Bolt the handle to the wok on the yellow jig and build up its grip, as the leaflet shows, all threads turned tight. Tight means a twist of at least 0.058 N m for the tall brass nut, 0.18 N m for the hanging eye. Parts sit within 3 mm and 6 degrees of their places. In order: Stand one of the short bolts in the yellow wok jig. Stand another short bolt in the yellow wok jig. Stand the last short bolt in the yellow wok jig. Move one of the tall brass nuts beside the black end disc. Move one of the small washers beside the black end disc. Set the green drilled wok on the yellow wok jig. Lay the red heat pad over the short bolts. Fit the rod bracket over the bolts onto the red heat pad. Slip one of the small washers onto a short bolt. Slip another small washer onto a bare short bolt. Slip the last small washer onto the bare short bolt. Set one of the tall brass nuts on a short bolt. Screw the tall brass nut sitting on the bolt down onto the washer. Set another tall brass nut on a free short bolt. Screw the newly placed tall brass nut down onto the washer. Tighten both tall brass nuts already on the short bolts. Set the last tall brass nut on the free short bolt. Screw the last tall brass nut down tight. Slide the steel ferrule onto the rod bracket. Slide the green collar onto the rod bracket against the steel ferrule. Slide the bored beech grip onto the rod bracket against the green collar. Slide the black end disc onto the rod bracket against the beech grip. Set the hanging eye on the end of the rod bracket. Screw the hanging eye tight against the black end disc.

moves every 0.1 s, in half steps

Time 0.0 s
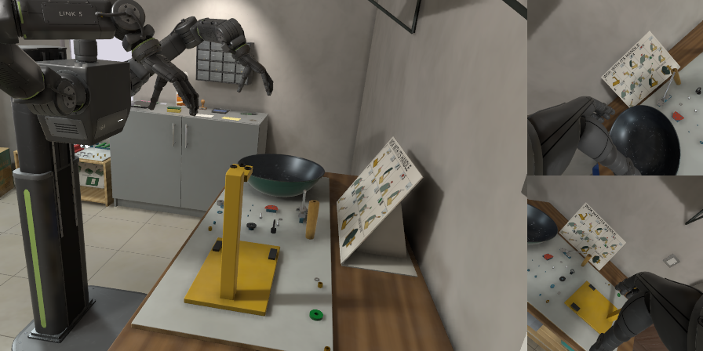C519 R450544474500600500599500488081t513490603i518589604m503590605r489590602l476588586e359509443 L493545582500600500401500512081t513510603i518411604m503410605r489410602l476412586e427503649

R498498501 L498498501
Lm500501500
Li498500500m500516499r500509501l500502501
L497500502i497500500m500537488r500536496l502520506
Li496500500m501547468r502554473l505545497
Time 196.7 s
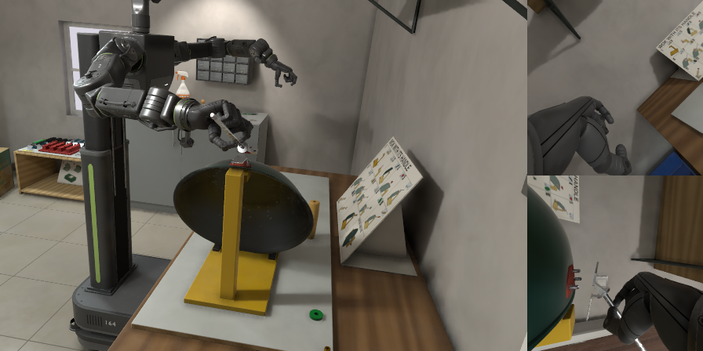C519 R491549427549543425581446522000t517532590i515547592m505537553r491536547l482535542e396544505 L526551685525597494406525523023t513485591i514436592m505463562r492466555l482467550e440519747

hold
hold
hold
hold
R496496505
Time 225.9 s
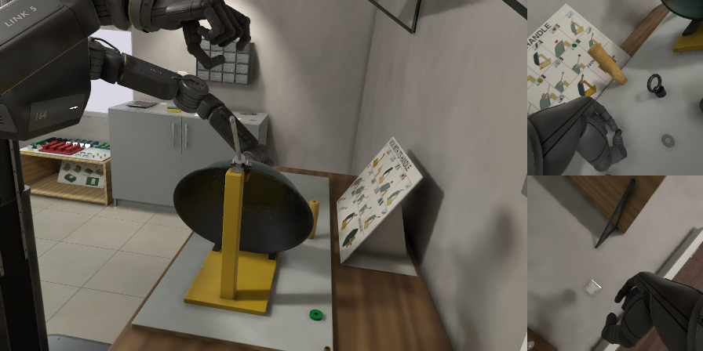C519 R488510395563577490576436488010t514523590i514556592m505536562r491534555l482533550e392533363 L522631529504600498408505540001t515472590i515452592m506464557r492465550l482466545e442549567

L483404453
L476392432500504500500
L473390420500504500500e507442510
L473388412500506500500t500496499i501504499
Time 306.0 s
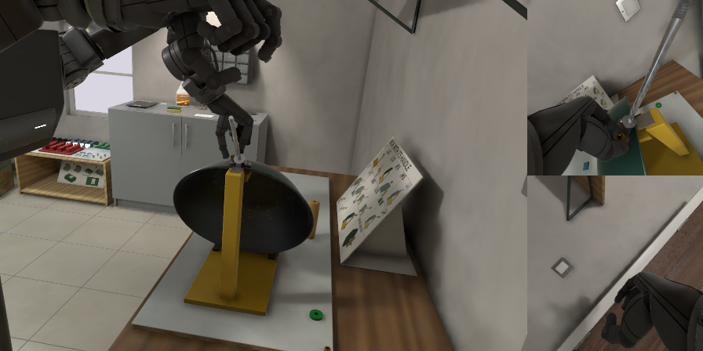C519 R497510343563577491576436489010t514523590i514556592m505536562r491534555l482533550e401533311 L488558440499600499403499474007t513477605i513451607m505464558r491466551l482467546e445483501

L498496501502386499500t500497500i499495499e485452361
L496494501502418496500
L497496502i500496499m500500501r500500501l500500501
Lm500500502r500500502
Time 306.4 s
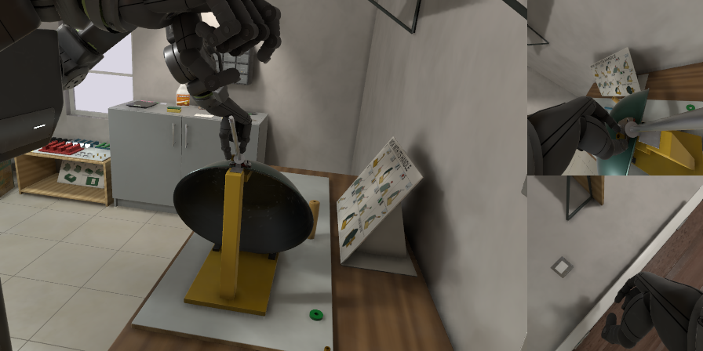C519 R497510342563577491576436488010t514523590i514556592m505536562r491534555l482533550e401533311 L488557440500600500429500430006t513474605i513447606m505464559r491466552l482467546e443476484

Li500499500
L498500504i500501500m500500502r500500502l500500501
Lt500499500m500500502r500500502l500500501
Ll500500501
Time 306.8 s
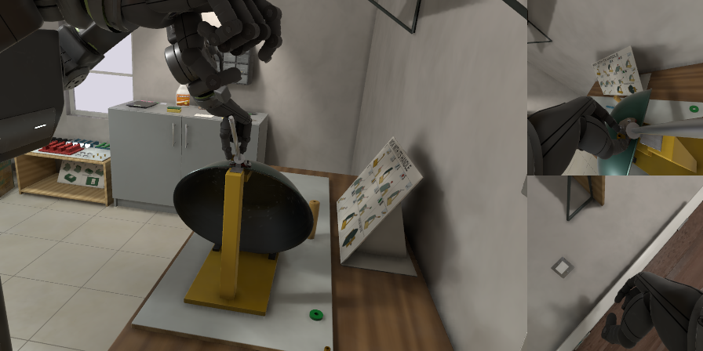C519 R497510343563577491576436489010t514523590i514556592m505536562r491534555l482533550e401533311 L488557440500600500430501429006t513474605i513447606m505464561r492466554l482467548e443476483

Lt500497500i501505500l501500502
L498500504498500501500t500494500i501507500r500500501
Li501508500
Li500503499
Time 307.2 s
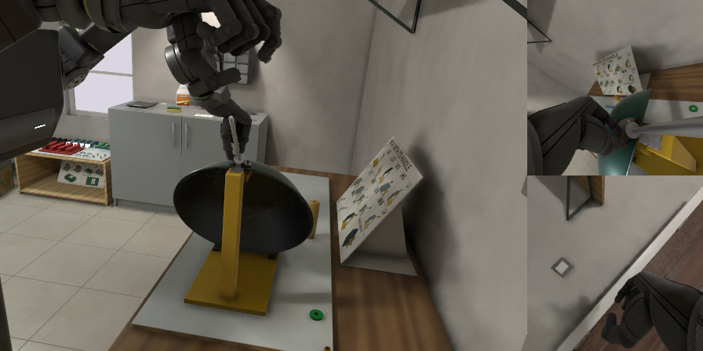C519 R497510342563577491576436489010t514523590i514556592m505536562r491534555l482533550e401533311 L488557440500600500430500429001t513471605i514451607m505464562r492466555l482467549e443476484

Lt500495498i501508497r500500499
L498500501m500500498r500500498l500500498
Lm500500497
Li501506498r500500497l500500498
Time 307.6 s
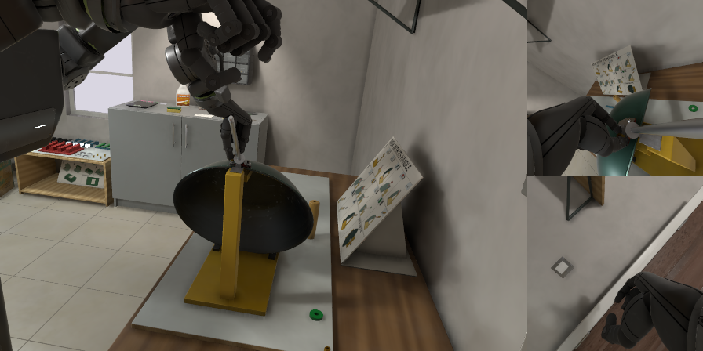C519 R497510343563577491576436489010t514523590i514556592m505536562r491534555l482533550e401533311 L488558440500600500430500429000t513471605i514452606m505464560r492466554l482467548e443476484

L497502502500504500500m500500498l500500498
L497502502500530500500
L498500504500558500500
L498500504500580500500e491496562
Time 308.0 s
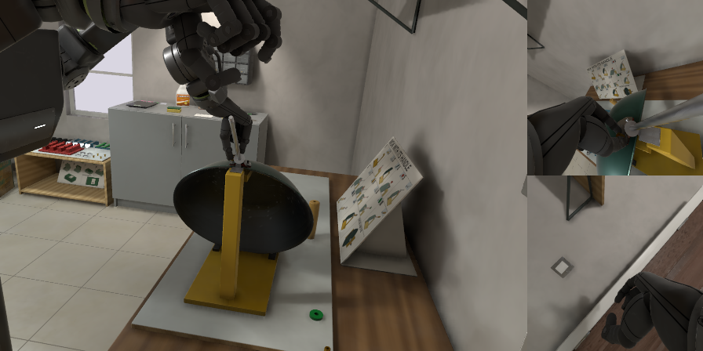C519 R497510342563577491576436489010t514523590i514556592m505536562r491534555l482533550e401533311 L488558440500600500420500439000t513471605i514452606m505463559r492466552l482467546e442476487

L498500504500590500500e497510582
L497500502500592500500e508538603
L498500501499592498500e519568619
L499500503499592498500e515576617
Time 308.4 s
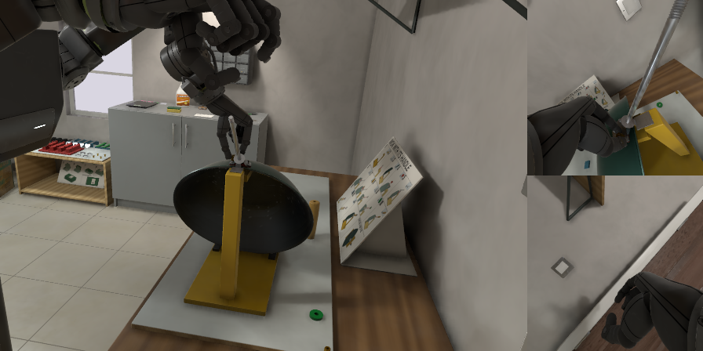C519 R497510343563577491576436489010t514523590i514556592m505536562r491534555l482533550e401533311 L488558440499600501401500488000t513471605i514452606m505463558r492466552l482467546e443481502

L501500504499586498500
L499498506499562498500
L499498503
hold
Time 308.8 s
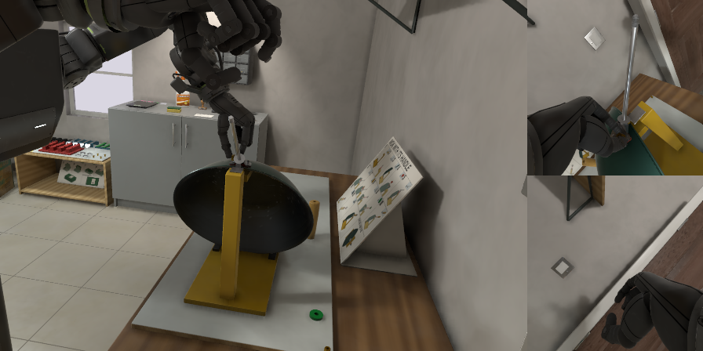C519 R497510343563577491576436489010t514523590i514556592m505536562r491534555l482533550e401533311 L488558440500600501403500526000t513471605i514452606m505463558r492466552l482467546e443488515

hold
hold
hold
hold
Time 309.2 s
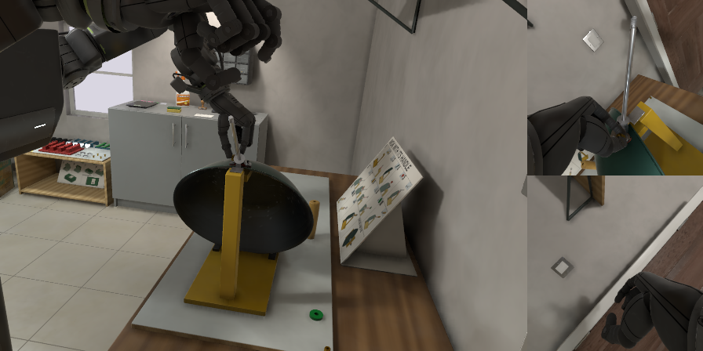C519 R497510343563577491576436489010t514523590i514556592m505536562r491534555l482533550e401533311 L488558440500600500404500528001t513471605i514452606m505463558r492466552l482467546e443489516

Lt500497499i500503499
L498498501500498500500t499500500i500501500
L497498502500496500500t500501500i500499500
L497498502500488500500t500502500i500498500
L497498502500456500500t500502500i500498500
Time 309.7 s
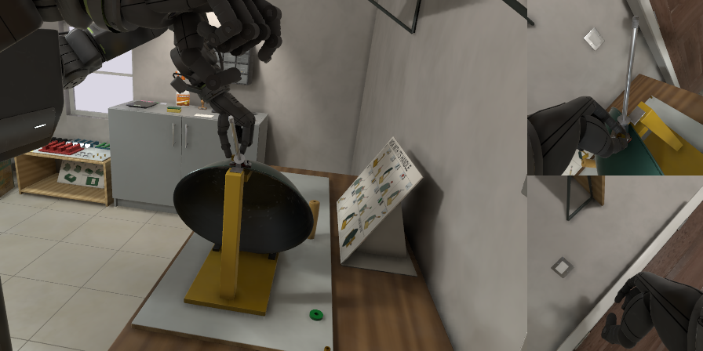C519 R497510343563577491576436489010t514523590i514556592m505536562r491534555l482533550e401533311 L488558440500600500404500527002t513472605i513451606m505463558r492466552l482467546e443488515

L498498501500420500500t500503500i500497500e515476432
L497498499500396500500t500501500i500498500e516464401
L497498499500386500500i500498500m500500502r500500502l500500501e501444372
L496498501502382499500t500499500l500501502e485436354
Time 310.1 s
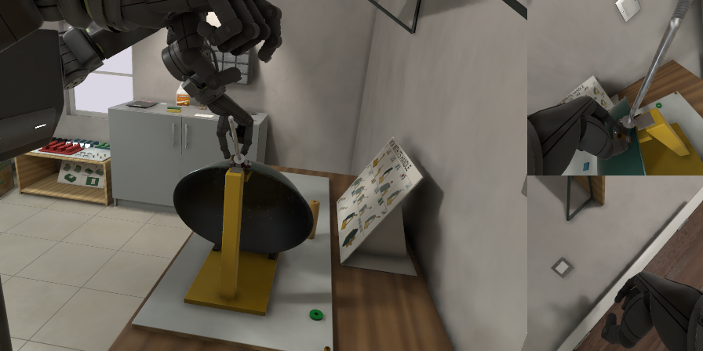C519 R497510343563577491576436489010t514523590i514556592m505536562r491534555l482533550e401533311 L488558440499600500401499483006t513474605i514449606m505463559r492466552l482467546e445483501

L497496502502386499500l501501502e483452362
L497496502502418499500m500500502r500500502l501501502
L498496501501456497500
Ll500500501
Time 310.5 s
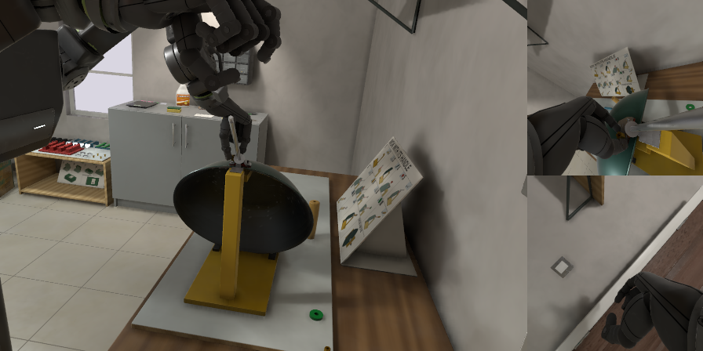C519 R497510342563577491576436488010t514523590i514556592m505536562r491534555l482533550e401533311 L488557440500600500429500430005t513474605i514448606m505464561r492466555l482468549e443477484

L499500506500496500500m500500501
Ll500499501
hold
hold
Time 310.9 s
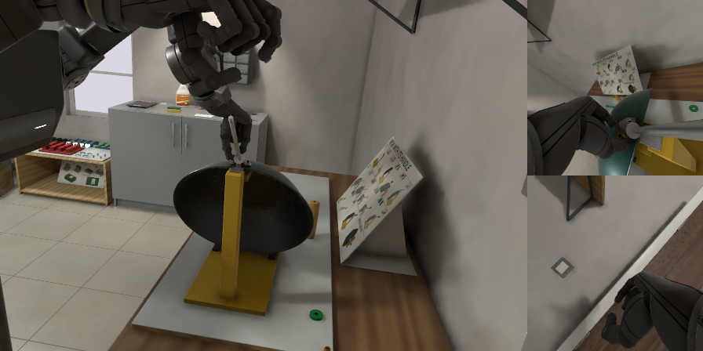C519 R497510343563577491576436489010t514523590i514556592m505536562r491534555l482533550e401533311 L488558440500600500430500429005t513474605i514448606m505464562r492466555l482467550e443477484

Lt499494500i500507500
hold
Lt500494500i501508499
Lt501497499i501507498
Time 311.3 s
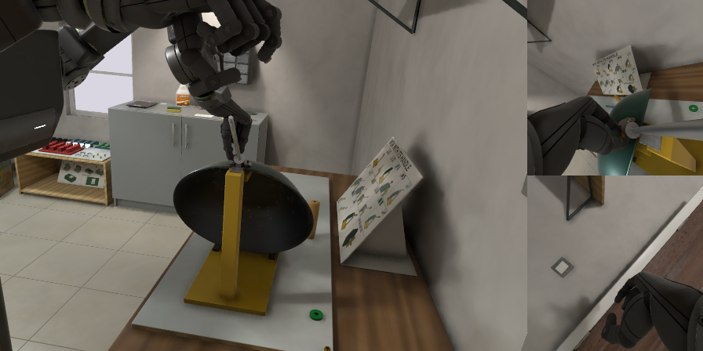C519 R497510343563577491576436489010t514523590i514556592m505536562r491534555l482533550e401533311 L488558440500600500430500429001t512471605i513451607m505464562r492466555l482467550e443477484

Lt501494497i501508497m500500498r500500499l500500499
Lm500500497r500500498l500500498
Lt500494498
L497500502m500500497r500500498l500500498
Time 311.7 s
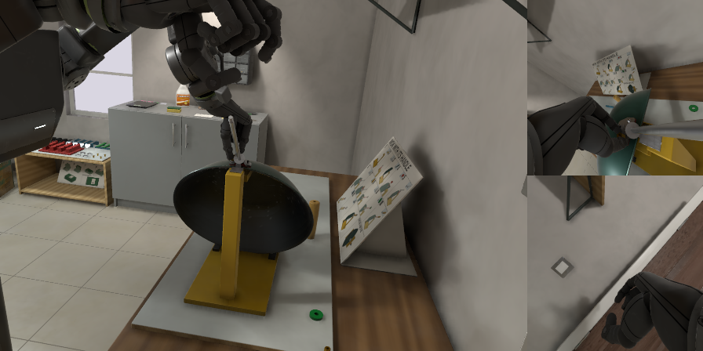C519 R497510343563577491576436489010t514523590i514556592m505536562r491534555l482533550e401533311 L488558440500600500430500429001t513471604i513452606m505464560r492466554l482467548e443477484

L497500502500516500500
L498500501500544500500
L499500503500572500500r500499498l500499499e492494553
L498500504499586498500
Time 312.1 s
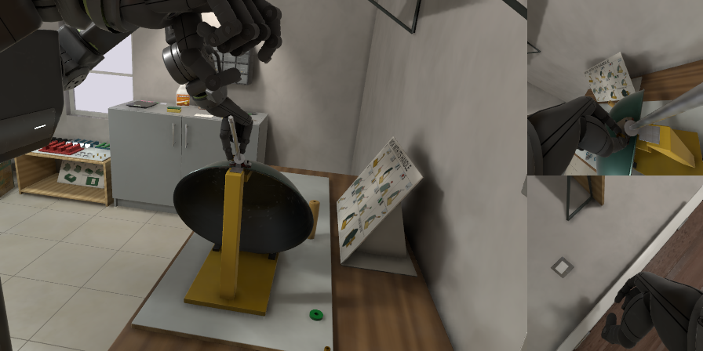C519 R497510342563577491576436489010t514523590i514556592m505536562r491534555l482533550e401533311 L488558440500600500421500439001t512471605i513452606m505463558r492466552l482467547e442476488

L497500502499592498500e503522594
L497500502500592500500e515554613
L499500503500592500500e519578622
L501500504500590500500
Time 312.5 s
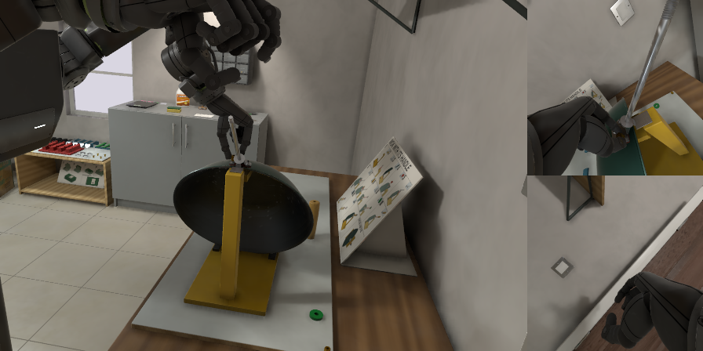C519 R497510343563577491576436489010t514523590i514556592m505536562r491534555l482533550e401533311 L488558440500600501401500488001t512471605i513452606m505463558r492465551l482466547e443482505

L499498503499574498500
L497498502499546498500
hold
hold
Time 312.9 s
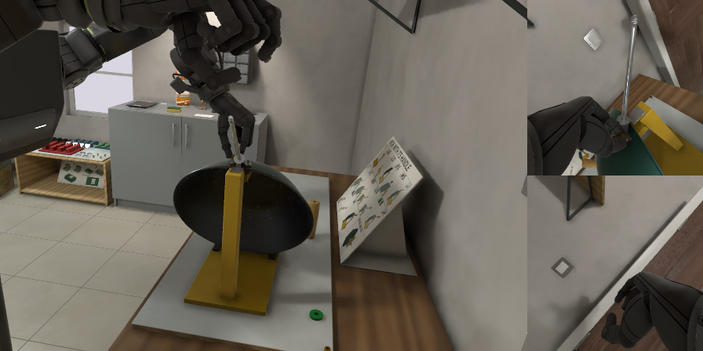C519 R497510343563577491576436489010t514523590i514556592m505536562r491534555l482533550e401533311 L488558440501600501404500528001t512471605i513452606m505463558r492465551l482466547e443488515

L498500501498502501500
hold
hold
hold
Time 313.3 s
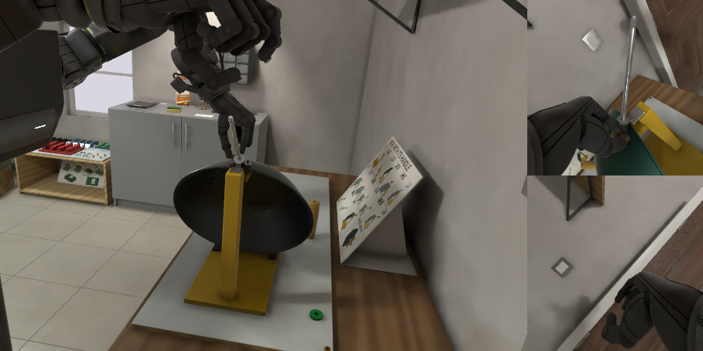C519 R497510343563577491576436489010t514523590i514556592m505536562r491534555l482533550e401533311 L488558440500600500404500529001t512471605i513452606m505463558r492465551l482466547e443489516

L498498501500498500500t501495499i501505499
L498498501500496500500t500498500i500502500
L498498501500494500500t500501500i500499500
L497498502500488500500t500501500
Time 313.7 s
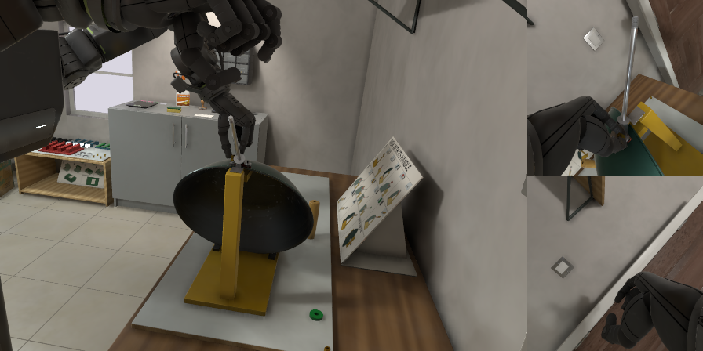C519 R497510343563577491576436489010t514523590i514556592m505536562r491534555l482533550e401533311 L488558440500600500404500526002t512472605i513451606m505464558r492465551l482466547e443488515

L498498504500456500500t500502499i500498499
L497498502500422500500t500503500i500497500e516478434
L498498501500396500500t500503500e517464402
L497498499502386499500t500501500i499497500m500500501r500500501e502444374
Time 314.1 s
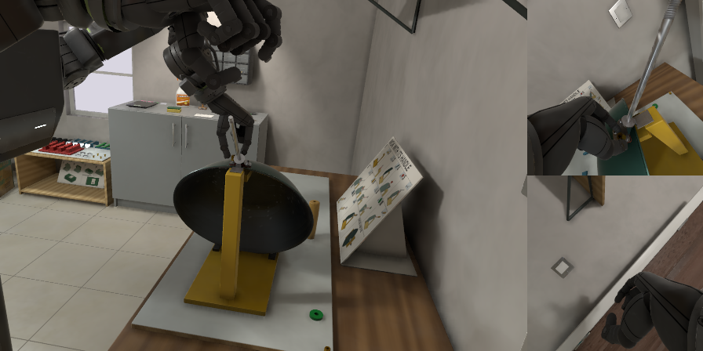C519 R497510343563577491576436489010t514523590i514556592m505536562r491534555l482533550e401533311 L488558440499600499401499483006t512475605i513449606m505464558r492465551l482466547e445485507

L497498499502382499500t500499500m500500502r500500502l500501502e486436353
L496496501502386499500m500501503l501501502e485452361
L497496502501418497500i500500499m500500502r500500502l501501502
L497496502502456499500m500500502r500500502
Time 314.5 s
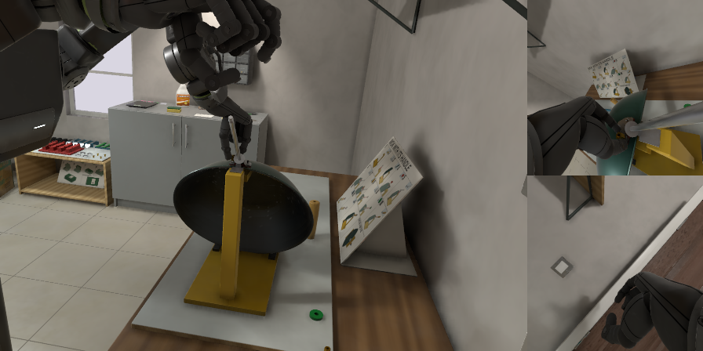C519 R497510342563577491576436488010t514523590i514556592m505536562r491534555l482533550e401533311 L488558440500600500427500431005t512474605i513448605m505464561r492466553l482467549e443477486

Ll500500501
L499500506500496500500m500500501l500500501
Li500500501r500500501
hold
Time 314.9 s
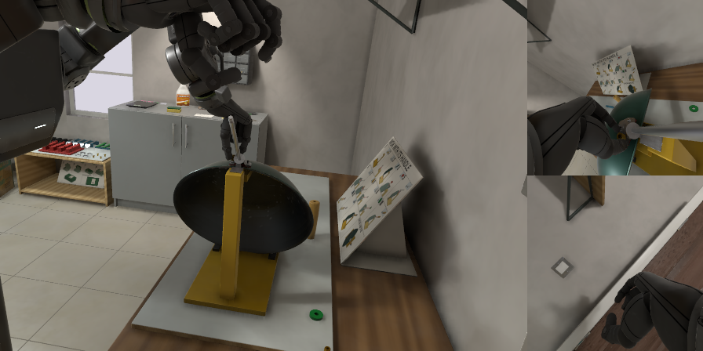C519 R497510343563577491576436489010t514523590i514556592m505536562r491534555l482533550e401533311 L488558440500600500430500429005t512474605i513448605m505464562r492466555l482467550e443477484

Lr500501501
Lt500494500i500505500
Li501506500
L498500504t500494500i501507500
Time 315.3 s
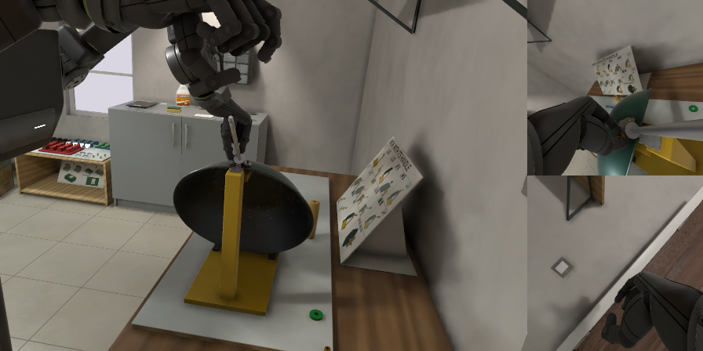C519 R497510343563577491576436489010t514523590i514556592m505536562r491534555l482533550e401533311 L488558440500600500430500429001t512471605i513450606m505464562r492467555l482467550e443477484

Lt501497499i501504499
Lt501494498i501507497m500500499r500499498l500500499
Lm500500498r500500498l500500498
Li501505497m500500497r500500497
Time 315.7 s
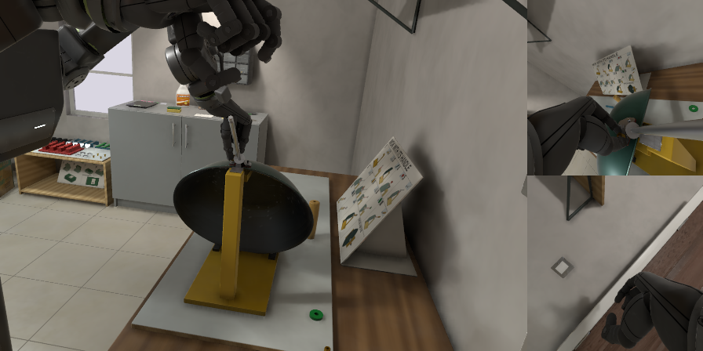C519 R497510343563577491576436489010t514523590i514556592m505536562r491534555l482533550e401533311 L488558440500600500430500429000t513471605i513452606m505464561r492466554l482467548e443477484

L498500501l500500498
L498500501500516500500
L499500503500544500500t500495498m500500498r500499499l500499499
L498500504500572500500e492494553
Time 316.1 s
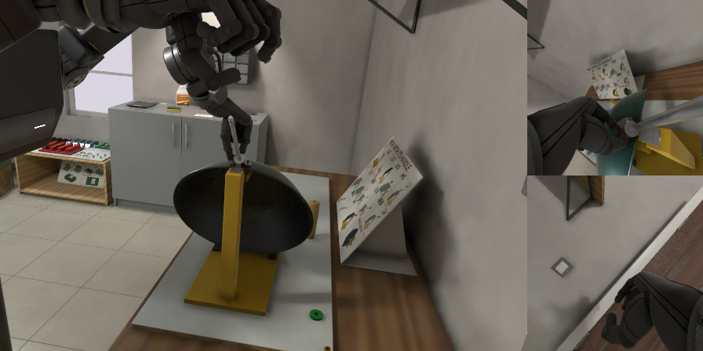C519 R497510342563577491576436489010t514523590i514556592m505536562r491534555l482533550e401533311 L488558440500600500421500439000t513470605i514451606m505464558r492466552l482467547e443477486

L498500504500586500500
L497500502500592500500e502524593
L497498502500592500500e511550610
L499498503499592498500e514570618
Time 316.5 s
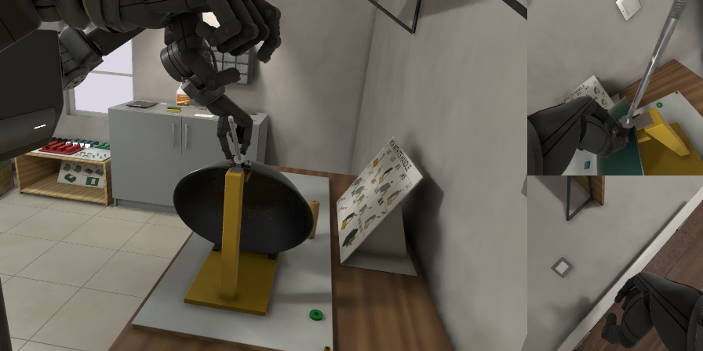C519 R497510343563577491576436489010t514523590i514556592m505536562r491534555l482533550e401533311 L488558440499600501401499488000t513470604i514451606m505464557r492466552l482466547e443479500

L501498504497590499500e508570610
L499498503499574498500
L499498503499546498500
hold
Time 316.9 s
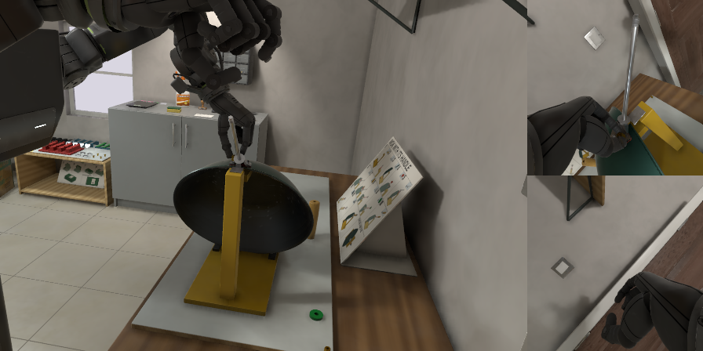C519 R497510343563577491576436489010t514523590i514556592m505536562r491534555l482533550e401533311 L488558440500600501403500526000t513470604i514451605m505464557r492466552l482466547e443488515

hold
hold
hold
Lt500496499i500504499r500500499
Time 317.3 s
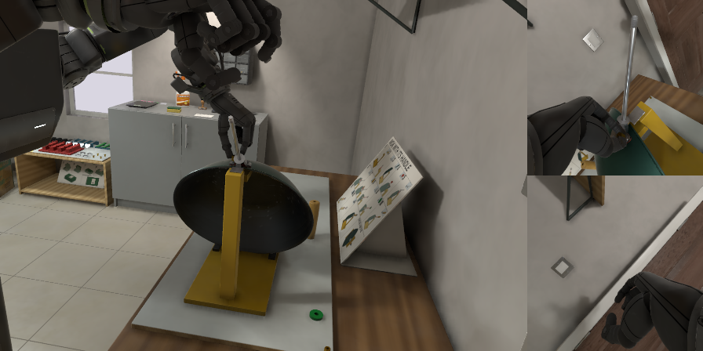C519 R497510343563577491576436489010t514523590i514556592m505536562r491534555l482533550e401533311 L488558440500600500404500528001t513471604i514451605m505464557r492466552l482466547e443489515

L497498502500498500500t500499500i500501500r500500499
L497498502500496500500t500501500i500499500r500500501
L497498502500488500500t500501500i500499500r500500501
L498498501500456500500t500502500i500498500
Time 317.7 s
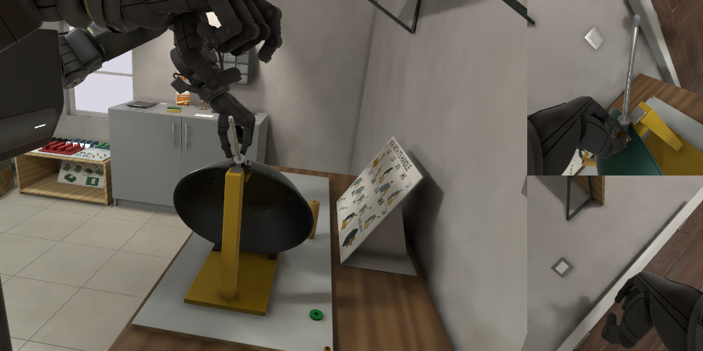C519 R497510343563577491576436489010t514523590i514556592m505536562r491534555l482533550e401533311 L488558440500600500403500524002t513472605i513450606m505464557r492466552l482466547e443488515

L498498501500420500500e515478432
L497498499500396500500e517466402
L497498499500384500500m500500502r500500501l500500501e502446374
L496498501502382499500m500501503r500500502e487436355
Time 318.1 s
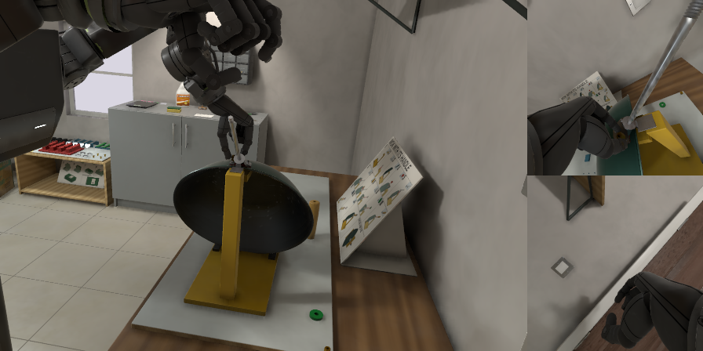C519 R497510343563577491576436489010t514523590i514556592m505536562r491534555l482533550e401533311 L488558440499600499406499466004t513473605i513449606m505464558r492466552l482466547e445483502

L497496502502386499500m500500504l500500501e483450362
L497496502502418499500m500500502r500500502l500500501
Lm500500502l501501502
Lm500500501
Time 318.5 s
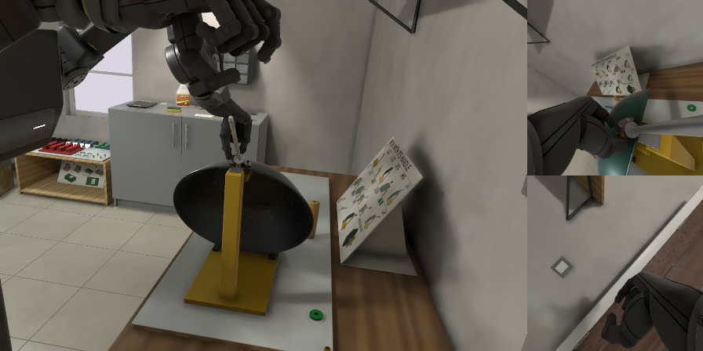C519 R497510342563577491576436488010t514523590i514556592m505536562r491534555l482533550e401533311 L488558440500600500429500429004t513473605i513448606m505464562r492466555l482467549e443477484

Ll500500501
Lr500501501l500500501
hold
Lt500495500i500507500
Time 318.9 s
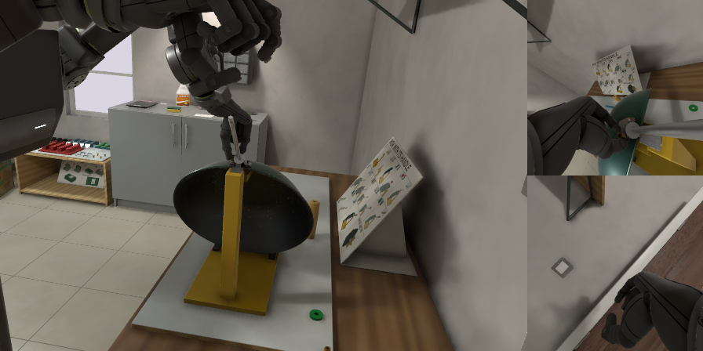C519 R497510343563577491576436489010t514523590i514556592m505536562r491534555l482533550e401533311 L488558440499600500430500429004t513473605i513448606m505464562r492466556l482467550e443477484

hold
Lt500495500i501508499
L498500504t500497499i501507498
Lt500494498i501508497m500499498r500500498l500500498
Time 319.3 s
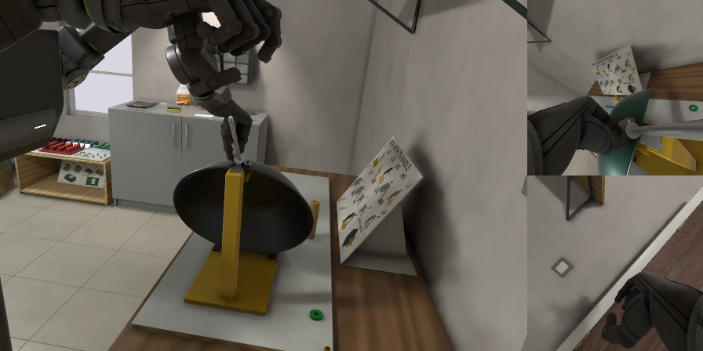C519 R497510343563577491576436489010t514523590i514556592m505536562r491534555l482533550e401533311 L488558440500600500430500429001t513471605i513452607m505464562r492467556l482467550e443477484

Lm500500498
Lm500500497r500500497
L498500501l500500498
L498500501499516498500
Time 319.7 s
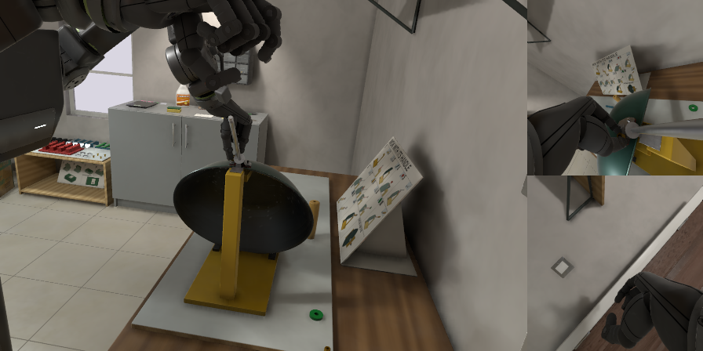C519 R497510343563577491576436489010t514523590i514556592m505536562r491534555l482533550e401533311 L488558440500600500429500429001t512471605i513452606m505464559r492467553l482467548e443477484

L498500501499544498500m500500498r500499498l500499498
L498500504500570500500
L498500504500586500500
L498500504500590500500e503524592
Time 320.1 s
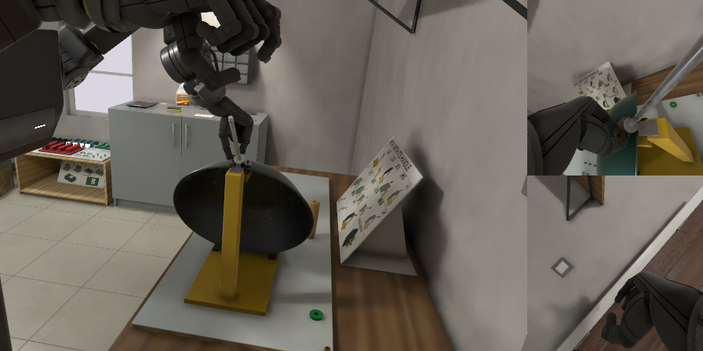C519 R497510343563577491576436489010t514523590i514556592m505536562r491534555l482533550e401533311 L488558440500600500410500456001t512471605i513452606m506464557r492466551l482466546e442477492

L498500501499592498500e510548606
L498500501499592498500e513566614
L499500503499592498500e507570608
L498500504499576498500
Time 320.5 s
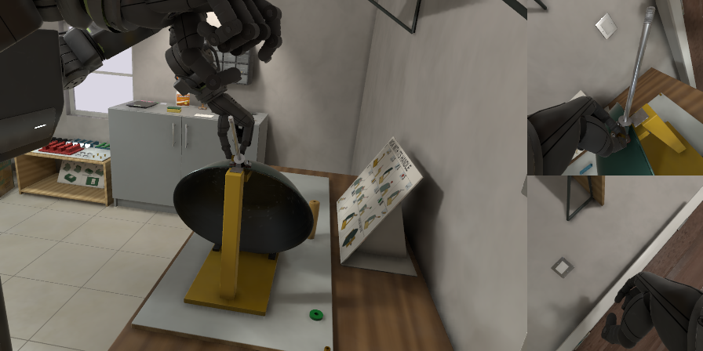C519 R497510343563577491576436489010t514523590i514556592m505536562r491534555l482533550e401533311 L488558440500600500401500515001t512471605i513452606m506464557r492466551l482466546e444485510

L498500504
L499500503500520500500
L498500501
hold
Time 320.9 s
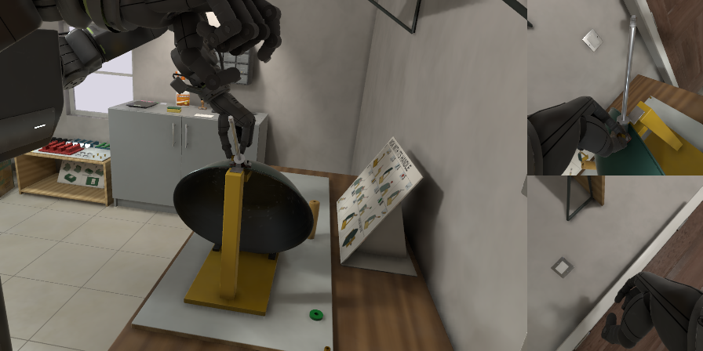C519 R497510343563577491576436489010t514523590i514556592m505536562r491534555l482533550e401533311 L488558440500600501404500529001t512471605i513452606m506464557r492466551l482466546e443489515

Lt502494498i501506498
hold
hold
hold
L497500502
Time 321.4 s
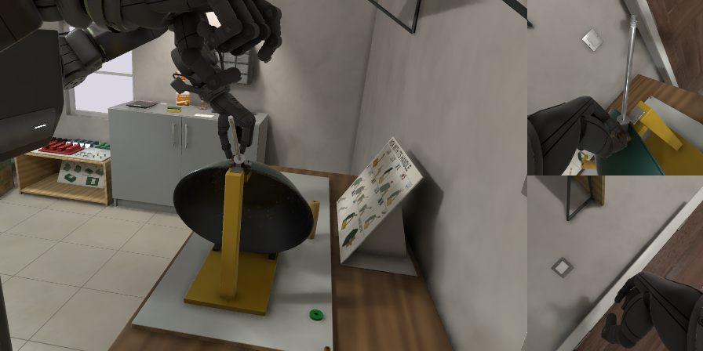C519 R497510343563577491576436489010t514523590i514556592m505536562r491534555l482533550e401533311 L488558440500600501404500529001t513471605i513452606m506464557r492466551l482466546e443489516

hold
hold
L497500502498498501500t500497499i500503499
Lt500501500i500501500
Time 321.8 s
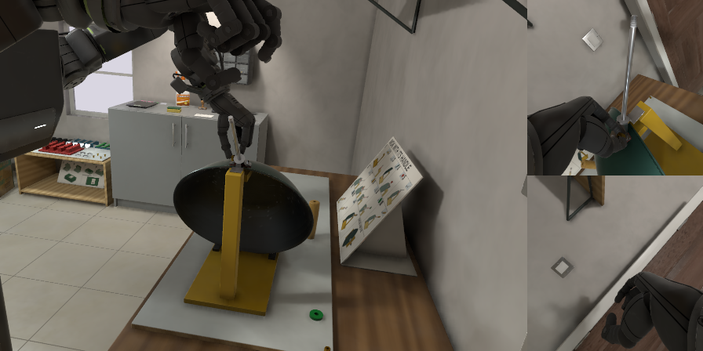C519 R497510343563577491576436489010t514523590i514556592m505536562r491534555l482533550e401533311 L488558440500600500404500528001t513471604i513452606m506464557r492466551l482466546e443489516

L498498501500496500500i500499500
L499498503500488500500t500502500i500499500
L498496501500456500500t500502500i500498500
L497498502500420500500t500503500i500497500
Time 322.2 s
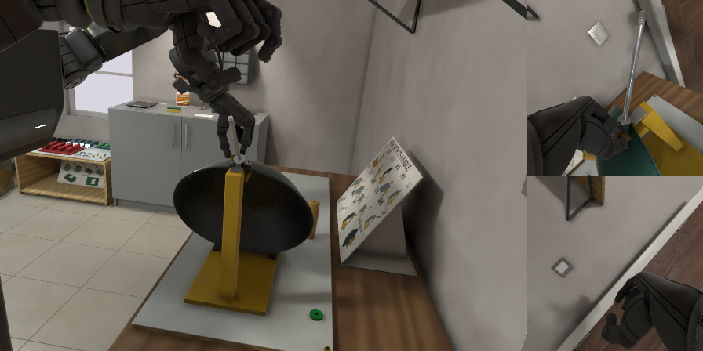C519 R497510343563577491576436489010t514523590i514556592m505536562r491534555l482533550e401533311 L488558440499600500401499514004t513474605i513450606m506464557r492466551l482466546e444488514

L496498501500396500500t500502500e517466402
L497500499502384499500t500499500i500497499m500500502r500500502l500500501e502444374
L497498499502382499500i500499499m500499503r500501502e485432351
L498496501502386499500r500501503e485450361
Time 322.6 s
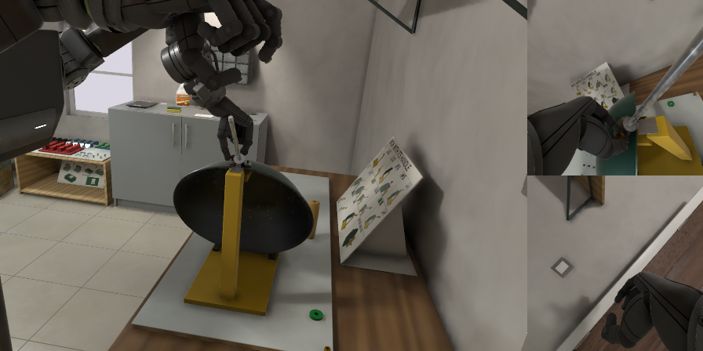C519 R497510343563577491576436489010t514523590i514556592m505536562r491534555l482533550e401533311 L488558440499600500413499451005t513474605i513448605m506463559r492466553l482466547e445480496

L497494502501418497500m500500502r500500503l500501503
L497496502501456497500m500500502
hold
hold
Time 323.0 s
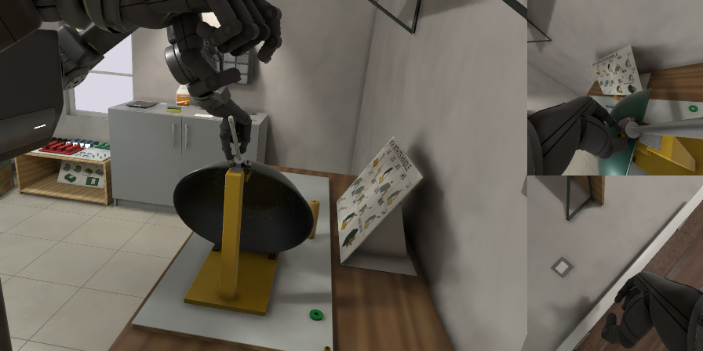C519 R497510343563577491576436489010t514523590i514556592m505536562r491534555l482533550e401533311 L488558440500600500430500429005t513473605i513448605m506463562r492466555l482467550e443477484

Lm500500501
hold
Lt499495500i500504500
L499500503
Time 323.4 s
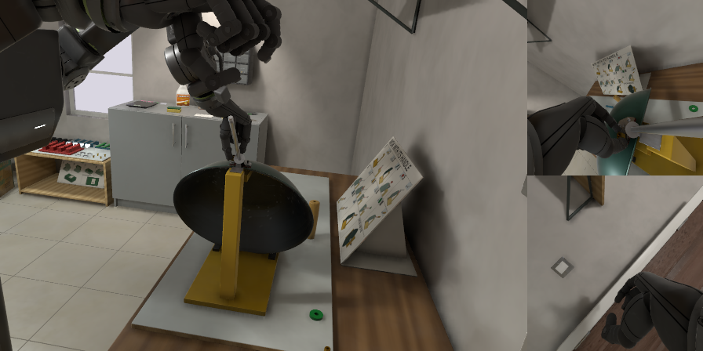C519 R497510343563577491576436489010t514523590i514556592m505536562r491534555l482533550e401533311 L488558440500600500430500429004t513472605i513448605m506463562r492466555l482467550e443477484

Lt500495500i500504500
Lt500498499i500501499
Lt501495498i501504498m500500498r499500499l501500499
Lm500500497r499500497l501500498
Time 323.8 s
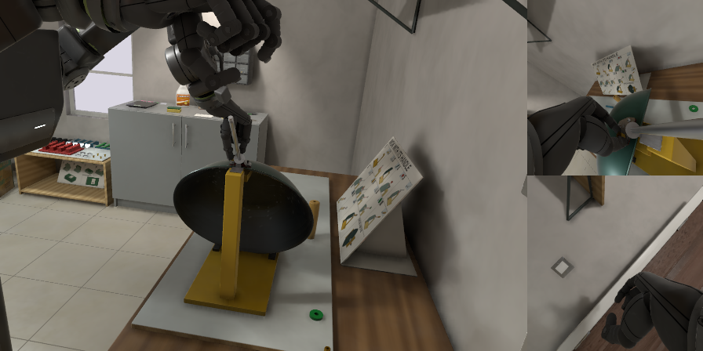C519 R497510343563577491576436489010t514523590i514556592m505536562r491534555l482533550e401533311 L488558440500600500430500429001t513470604i513450605m506463561r492466555l482467549e443477484

Lt501494498i501505499
L497500502t500495499m500500497l500500498
L497500502500516500500r500499498
L498500501500544500500l500499499
